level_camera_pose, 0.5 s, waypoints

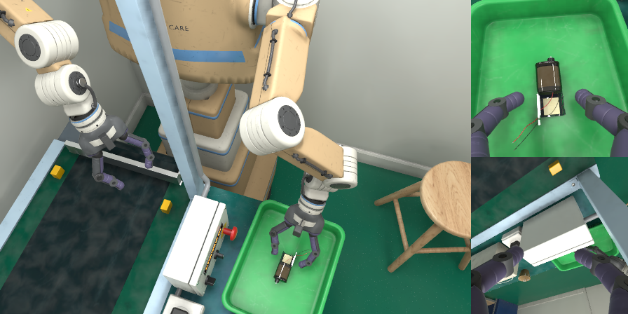R -244 743 358, 30 91 -27, 78 -7 62, 55, tips 0 -36 146, 0 35 147. L 97 986 239, -29 77 -57, -90 -1 44, 55, tips 0 36 146, 0 -36 146. Camera 1780, -3 88 47, 100 4 0
R439686339530591473578493562055t500500500i500500500 L524746310471577443410499544055t500500500i500500500

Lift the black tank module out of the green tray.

R439686340530591473578493562056 L523753309471576443411499545055
